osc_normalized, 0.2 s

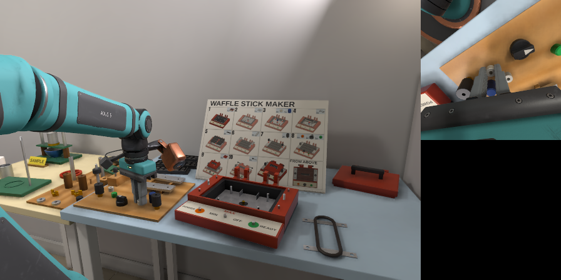R 314 0 21, 0 0 -100, 50 87 0, 15. Camera -349 -310 368, 96 14 -24, 14 -99 -2

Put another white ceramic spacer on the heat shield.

[0.032, -0.080, 0.208, 0.001, 0.001, -0.042, 1.00]
